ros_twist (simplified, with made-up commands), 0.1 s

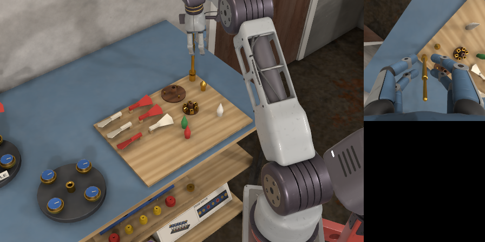R 569 -625 959, -11 1 -99, 0 100 1, 26, tips 18 -21 147, 18 21 147, -18 21 147, -18 -21 147. Camera 484 620 1906, 8 -68 -73, -99 -12 0

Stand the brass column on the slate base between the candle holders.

twist: {linear: {x: 0.001, y: 0.000, z: -0.069}, angular: {x: 0.00, y: 0.00, z: 0.00}}
gripper: {position: 0.026}
thumb: {thumb_x: 0.000, thumb_y: 0.000, thumb_z: 0.000}
index: {index_x: 0.000, index_y: 0.000, index_z: 0.000}
middle: {middle_x: 0.000, middle_y: 0.000, middle_z: 0.000}
ring: {ring_x: 0.000, ring_y: 0.000, ring_z: 0.000}
